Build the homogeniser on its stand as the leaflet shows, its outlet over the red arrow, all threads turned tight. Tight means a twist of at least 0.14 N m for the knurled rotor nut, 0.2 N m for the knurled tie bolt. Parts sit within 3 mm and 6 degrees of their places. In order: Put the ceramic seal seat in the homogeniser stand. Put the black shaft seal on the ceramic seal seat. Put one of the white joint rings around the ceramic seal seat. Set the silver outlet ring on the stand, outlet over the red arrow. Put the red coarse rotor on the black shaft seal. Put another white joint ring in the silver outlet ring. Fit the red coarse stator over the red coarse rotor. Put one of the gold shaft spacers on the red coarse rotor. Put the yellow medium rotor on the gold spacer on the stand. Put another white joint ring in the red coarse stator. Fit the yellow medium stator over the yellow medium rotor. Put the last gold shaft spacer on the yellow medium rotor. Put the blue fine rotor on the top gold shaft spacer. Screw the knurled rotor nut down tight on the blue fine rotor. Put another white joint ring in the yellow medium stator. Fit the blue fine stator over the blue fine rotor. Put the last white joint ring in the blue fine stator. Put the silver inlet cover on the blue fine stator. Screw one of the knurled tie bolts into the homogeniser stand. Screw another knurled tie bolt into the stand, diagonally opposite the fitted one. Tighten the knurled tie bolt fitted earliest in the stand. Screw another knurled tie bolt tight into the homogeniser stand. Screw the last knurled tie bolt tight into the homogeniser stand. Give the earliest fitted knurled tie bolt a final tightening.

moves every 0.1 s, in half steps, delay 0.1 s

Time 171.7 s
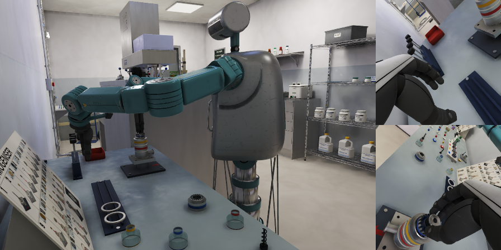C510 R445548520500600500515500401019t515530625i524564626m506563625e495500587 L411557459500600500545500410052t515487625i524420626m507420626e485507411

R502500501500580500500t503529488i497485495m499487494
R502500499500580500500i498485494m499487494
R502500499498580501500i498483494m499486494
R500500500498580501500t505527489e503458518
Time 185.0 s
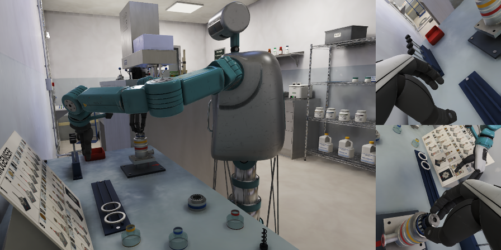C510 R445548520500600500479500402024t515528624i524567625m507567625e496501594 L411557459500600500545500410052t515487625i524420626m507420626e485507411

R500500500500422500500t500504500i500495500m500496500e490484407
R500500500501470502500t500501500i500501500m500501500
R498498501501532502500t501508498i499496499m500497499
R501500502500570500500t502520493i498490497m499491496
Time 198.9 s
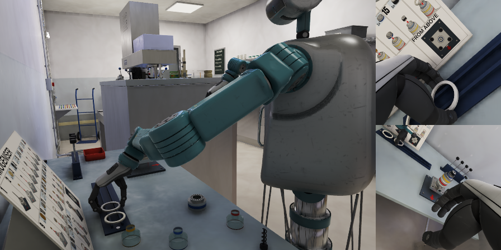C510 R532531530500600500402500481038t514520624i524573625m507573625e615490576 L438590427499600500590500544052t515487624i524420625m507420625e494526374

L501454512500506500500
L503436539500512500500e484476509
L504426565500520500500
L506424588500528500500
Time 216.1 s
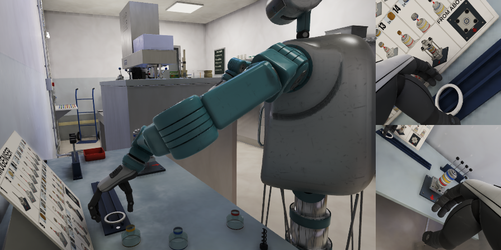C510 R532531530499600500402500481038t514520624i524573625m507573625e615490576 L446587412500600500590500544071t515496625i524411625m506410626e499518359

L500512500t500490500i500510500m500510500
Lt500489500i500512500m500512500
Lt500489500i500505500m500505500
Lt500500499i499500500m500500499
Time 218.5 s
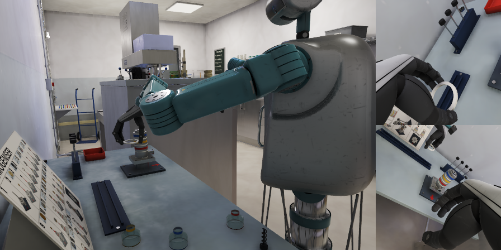C510 R532531530500600500402500481038t514520624i524573625m507573625e615490576 L446548481500600499600500495051t515488624i524422625m506421625e484514412

L499466621502526501500e511460599
L499470621502526501500
L499484613502524499500
L499496600502522501500
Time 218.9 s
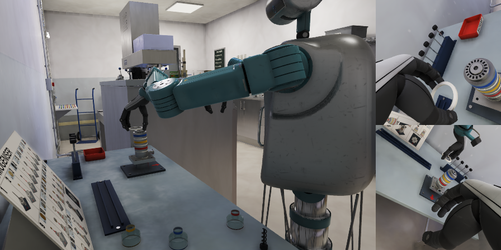C510 R532531530500600500402500481038t514520624i524573625m507573625e615490576 L446542503500600499598500479051t515488624i524422625m506421625e487508428

L499512571502514501500
L499522540501508502500
L496520516
hold
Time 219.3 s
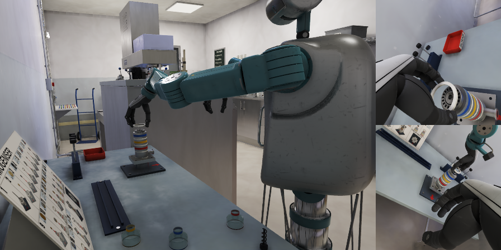C510 R532531530500600500402500481038t514520624i524573625m507573625e615490576 L446543519500600499595500468051t515488624i524422625m506421625e493504443

hold
hold
L500512500502500499500
L499524502501500498500
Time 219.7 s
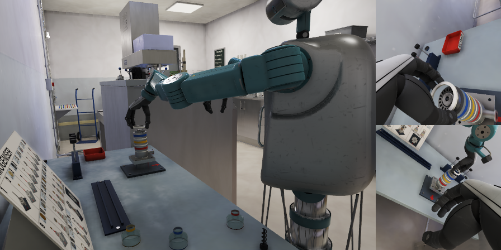C510 R532531530499600500402499481038t514520624i524573625m507573625e615490576 L445544520500600500595500468051t515488624i524422625m506421625e494504443

L499528502
L501522502
L502514499
hold
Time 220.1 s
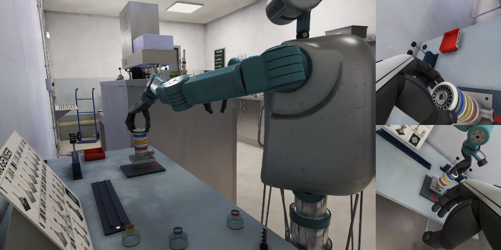C510 R532531530500600500402500481038t514520624i524573625m507573625e615490576 L445549520501600500595499468051t515488624i524422625m506421625e494506443

hold
L500492500
L500478500
L502474499
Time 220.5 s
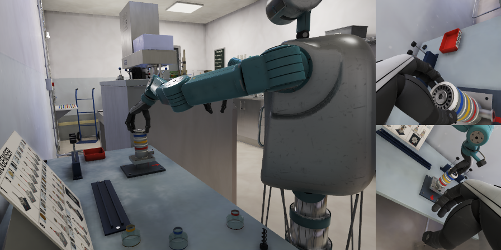C510 R532531530500600500402500481038t514520624i524573625m507573625e615490576 L445548520501600500595500468051t515487624i524422625m506421625e494507443

L501478498501500502500
hold
L499496498
hold
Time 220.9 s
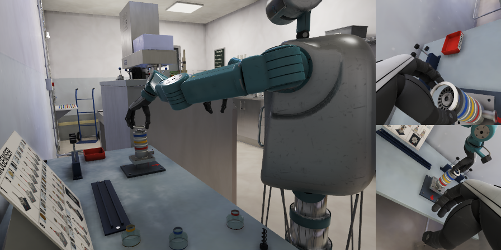C510 R532531530500600500402500481038t514520624i524573625m507573625e615490576 L445544520500600500595500468051t515487624i524422625m506421625e494505443

hold
L500500500505500495500
L498504499512500490500
L498512499514500490500
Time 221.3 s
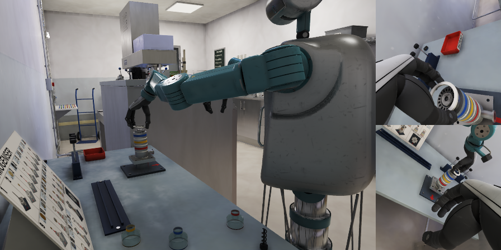C510 R532531530499600500402499481038t514520624i524573625m507573625e615490576 L446544520503600504595498468051t515487624i524422625m506421625e493506441

L497518497510500493500
L500522500
L500522500
L500516500
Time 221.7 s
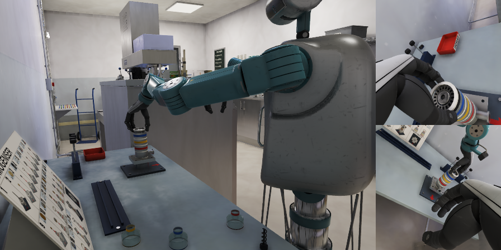C510 R532531530500600500402500481038t514520624i524573625m507573625e615490576 L445548520506599509595497468051t515487624i524422625m506421625e492508439

hold
hold
hold
Lt500492500i499504500m500504500
Lt500497500i500501500m500501500
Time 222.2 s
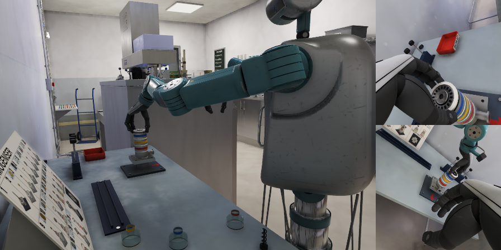C510 R532531530500600500402500481038t514520624i524573625m507573625e615490576 L445549520506599509595497468051t515487624i524422625m506421625e493509439

L502502499t500501500i500499500m500499500
Lt500501500i500499500m500499500
L500500500t500502500i500498500m500499500
Lt500503500i500498500m500498500
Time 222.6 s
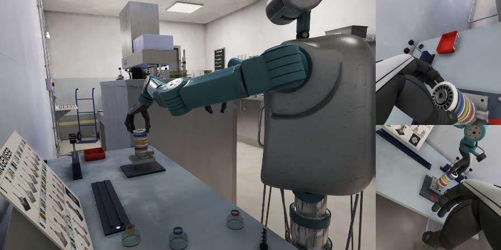C510 R532531530500600500402500481038t514520624i524573625m507573625e615490576 L445549520506599509595497468055t515489624i524420625m506419625e493509439

L500498500t500505500i500493500m500494500
Lt500507500i500491500m500490500
Lm500493500
Lm500496500
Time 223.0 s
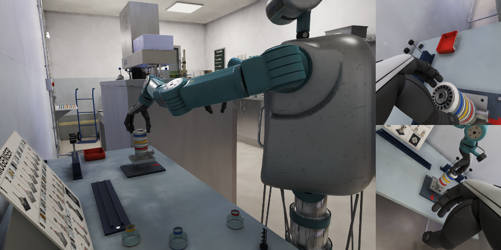C510 R532531530500600500402500481038t514520624i524573625m507573625e615490576 L445549520506599509595497468068t515495625i524412625m506412625e493509440

hold
L500498500
L500490500
L500474500
L500458500t500496500i500505500m500505500
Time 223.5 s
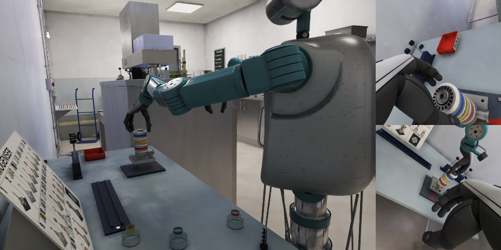C510 R532531530500600500402500481038t514520624i524573625m507573625e615490576 L445547520506599509595497468072t515497624i524410625m506410625e493508440

L500444500t500495500i500506500
L500440500m500505500e495462504
L500452500t500496500i500503500m500504500
L500468500t500498500m500501500
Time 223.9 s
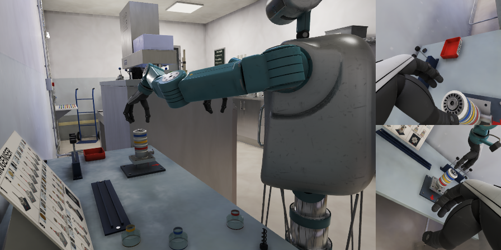C510 R532531530499600500402499481038t514520624i524573625m507573625e615490576 L445535520506599509595497468061t515492625i524416625m506415625e491501440

L500486500t500494500i499504500m500503500
L500496500t500498500i500501500m500501500
Lt500497500i500502500m500502500
Lt500501500i500498500m501500500
Lm500499500
Lm500499500 B496503508
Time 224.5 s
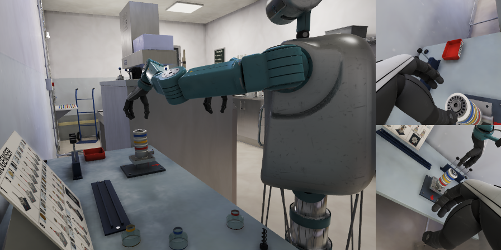C510 R532531530500600500402500481038t514520624i524573625m507573625e615490576 L445533520506599509595497468055t515488625i524418625m507418625e491500440

B487509524
B477515541
B470520554
B467522560
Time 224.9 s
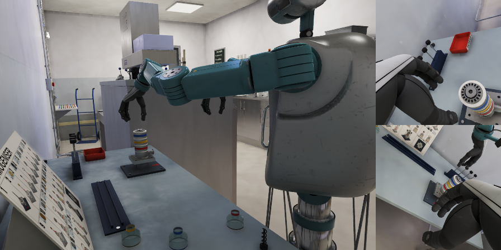C510 R527531516500600500404500473038t514520624i524573625m507573625e605490567 L442534498506599509597497476057t515489625i524417625m507417625e497500419

B468521557
B473518548
B481512533
B492505516
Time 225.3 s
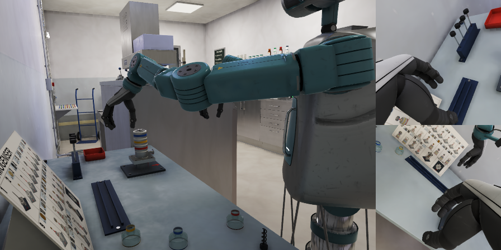C510 R523531491500600500409500459038t514520624i524573625m507573625e594490555 L442533460504599510600497491057t515489625i524417625m506417625e505500394

B496505511
B491512523
B482521541
B475527555
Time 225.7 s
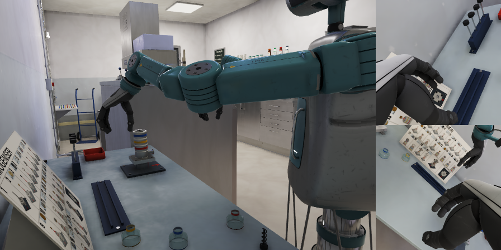C510 R521531480500600499412499452038t514520624i524573625m507573625e585490545 L442534443504599510600497498057t515489625i524417625m506417625e512500377

B472530560
B473529558
B478524549
B485517535
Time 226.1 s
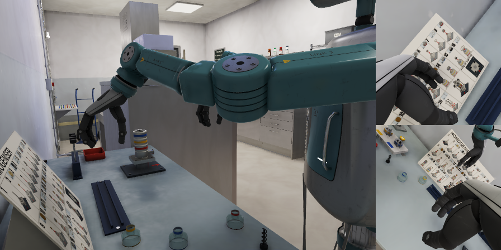C510 R520531446500600500422500437038t514520624i524573625m507573625e572490524 L449533396501599511599497516057t515489625i524417625m506417625e529500345

B493508517
hold
hold
hold
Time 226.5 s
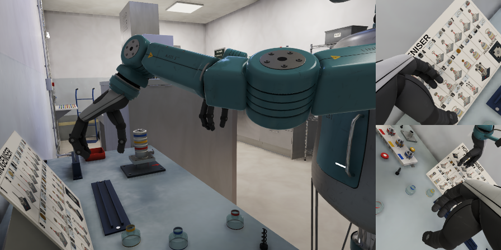C510 R521531438500600500425500434038t514520624i524573625m507573625e569490520 L452533385501599511598497520057t515489625i524417625m506417625e532500340

hold
hold
hold
hold
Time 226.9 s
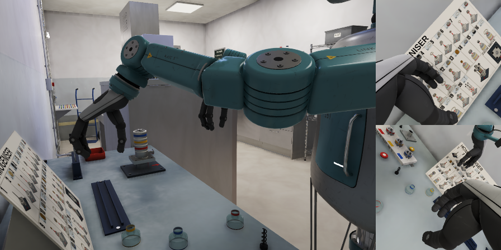C510 R521531438500600500425500434038t514520624i524573625m507573625e569490520 L452533385501599511598497520057t515489625i524417625m506417625e532500341

hold
L503504474
L507510446498498501500
L511516416
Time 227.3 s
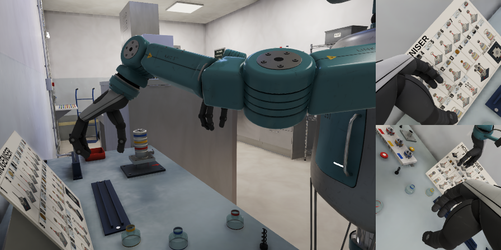C510 R521531438500600500425499434038t514520624i524573625m507573625e570490520 L452534384501599511598497520057t515489625i524417625m506417625e532501339

L512518397498498501500
L515520384498496499500
L516522381498496499500
L514522382496496499500e534512413
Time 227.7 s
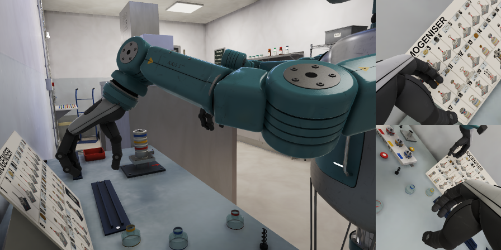C510 R521531438500600500425499434038t514520624i524573625m507573625e570490520 L454537363500600509597498523057t515489625i524417625m506417625e535507321

L514524382
L516524381498498499500
L516526381498496499500
L514526382496496501500
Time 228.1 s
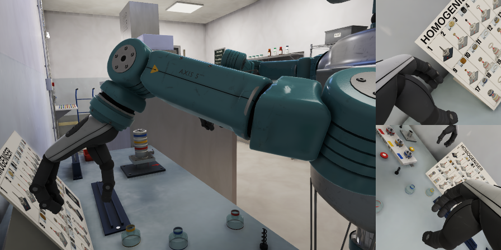C510 R521531438500600500425499434038t514520624i524573625m507573625e570490520 L457542338500600507597498525057t515489625i524417625m506417625e543510304

L514526382496496501500
L514526382
L516530381498496499500e542494451
L515530384496496499500
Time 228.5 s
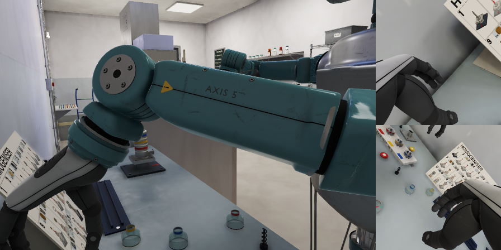C510 R521531438500600500425499434038t514520624i524573625m507573625e570490520 L461548310500600505596499527057t515489625i524417625m506417625e554511289

L515532384496496499500
L515536384496496501500
L515538385
L514542394498498501500
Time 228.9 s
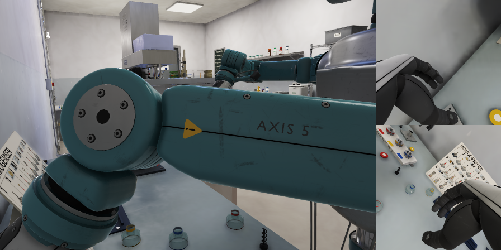C510 R521531438500600500425499434038t514520624i524573625m507573625e570490520 L464556286500600502595500530057t515489625i524417625m506417625e560511283

L512546405496498499500
L507544431
L505538459498498501500
L502522485
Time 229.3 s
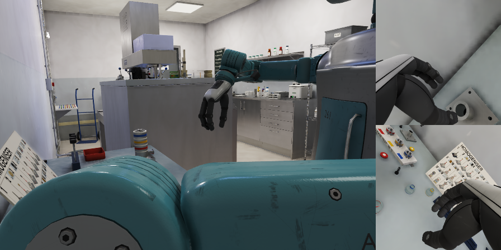C510 R521531438500600500425499434038t514520624i524573625m507573625e570490520 L466563269500600500595500531057t515489625i524417625m506417625e561512283

hold
L500500500
hold
hold
L504514505
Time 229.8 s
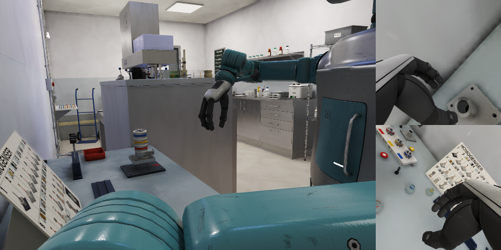C510 R521531438500600500425500434038t514520624i524573625m507573625e570490520 L466566267500600500595500531057t515489625i524417625m506417625e561513284

L507528510500498500500t500497500i500503500m500503500
L507542509t500496500i500502500m500502500
L503548503t500488499i500506500m500505499
L500552500t500498500i500501500m500501500
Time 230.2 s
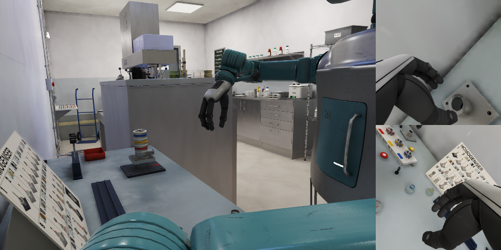C510 R521531438500600500425500434038t514520624i524573625m507573625e570490520 L467571269500600500595500532053t515487625i524419625m506419625e562515284

L500550500t500492499i500505500m500505499
L500548500t500501500i500502500m500501500
L500540500t500497500m500501500
L500524500t500503501m500501501
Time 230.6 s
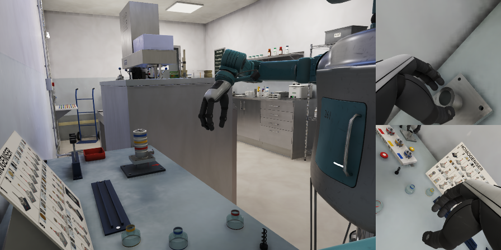C510 R521531438500600500425500434038t514520624i524573625m507573625e570490520 L467582268500600500595500532042t515480624i524423625m506423624e560519287

Lt500502500
hold
Lt500497500i500503500m500502500
Lt500491500i500508500m500508500
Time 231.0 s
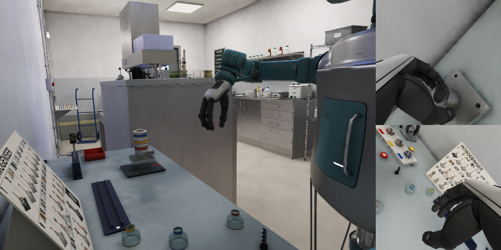C510 R521531438500600500425499434038t514520624i524573625m507573625e570490520 L467585269500600500595500532044t515482624i524423625m506423625e560521288

Lt500489500i500512500m500512500
Lt500489500i500512500m500512500
Lt500499499i500500499m500500499
Lt501487496i499503498m500503497
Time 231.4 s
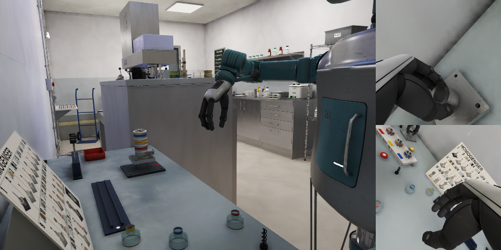C510 R521531438500600500425499434038t514520624i524573625m507573625e570490520 L467585268500600500595500532027t515475625i524433626m506433626e560521288

Lt503475491i498509496m499508495
Lt503470489i498513496m499512495
L498494501
L498470501t503471490i498515496m500514496
L499438502m500514495
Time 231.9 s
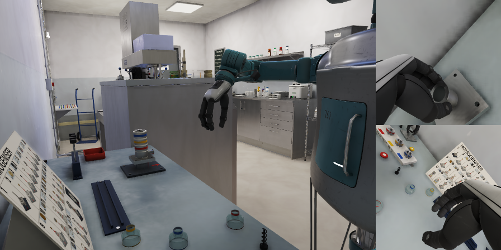C510 R521531438500600500425500434038t514520624i524573625m507573625e570490520 L467585269500600500595500532025t515472623i524432625m506433624e560520287

L501404504500502500500i498516495e516458468
L507382509500504500500i498517495e519450463
L511376516500506500500e522454467
L513380525500508500500e521456471
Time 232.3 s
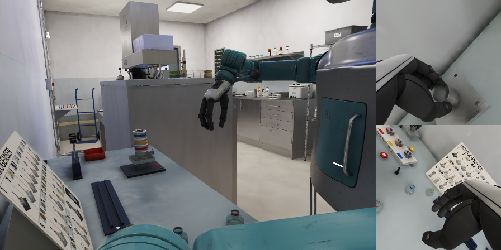C510 R521531438500600500425500434038t514520624i524573625m507573625e569490520 L468566270500600500595500530024t515472624i524432625m506433625e564512281

L518386534500510500500
L525390543500514500500
L532398553502518499500
L539406564502522499500
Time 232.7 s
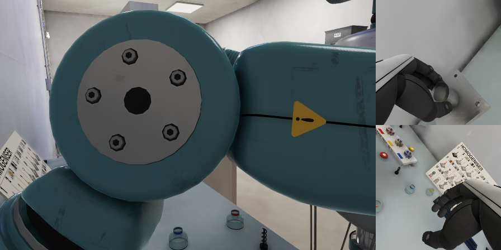C510 R520531438500600500425500434038t514520624i524573625m507573625e569490520 L471547276500600499597500524024t515472624i524432625m506433625e567506277

L544418573502526499500
L548430582500530500500
L552448589500532500500
L552460589502530499500
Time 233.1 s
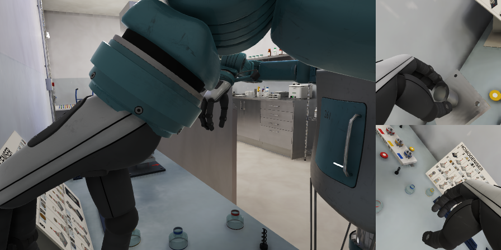C510 R521531438500600500425500434038t514520624i524573625m507573625e569490520 L480531290500600499600500506024t515472624i524432625m506433625e572501273

L544476575502526499500
L532486555502520499500
L517492531
L505494511502504499500
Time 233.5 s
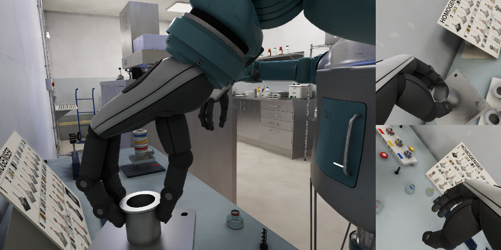C510 R521531438500600500425500434038t514520624i524573625m507573625e569490520 L489526305500600499599500488024t515472624i524432625m506433625e575500271

hold
hold
L501494502
hold
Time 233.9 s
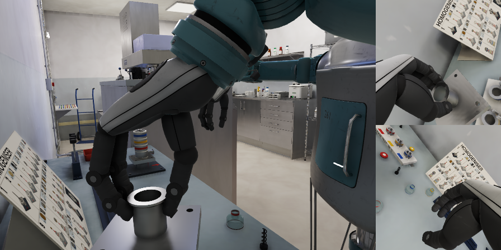C510 R521531438500600500425500434038t514520624i524573625m507573625e569490520 L490526307500600500599500486024t515472624i524432625m506433625e575500271

hold
L501492502
hold
hold
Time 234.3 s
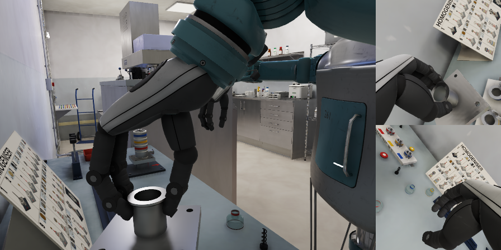C510 R521531438500600500425500434038t514520624i524573625m507573625e569490520 L490526307500600500599500486024t515472624i524432625m506433625e575500271

hold
B502497498
B507490493
B515481485
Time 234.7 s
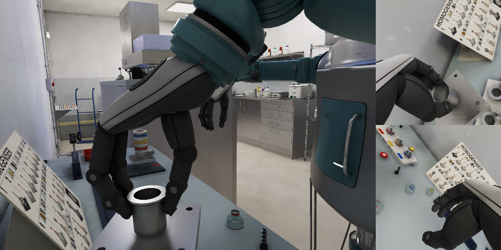C510 R520531439500600500425500434038t514520624i524573625m507573625e569490522 L489526308500600500599500486024t515472624i524432625m506433625e573500274

B522470477
B528461471
B532455467
B535452464
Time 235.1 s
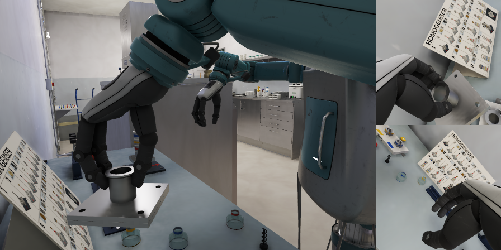C510 R515531457500600500421500439038t514520624i524573625m507573625e570490537 L476526329500600500598500480024t515472624i524432625m506433625e559500288

B536450463
B536450463
B533453465
B529458469
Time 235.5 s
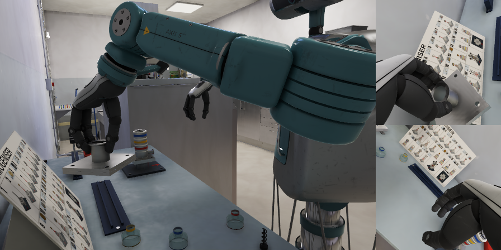C510 R509531493500600500414500448038t514520624i524573625m507573625e572490565 L455526369500600500595500469024t515472624i524432625m506433625e533500319

B525466474
B519475481
B511485488
B505494495
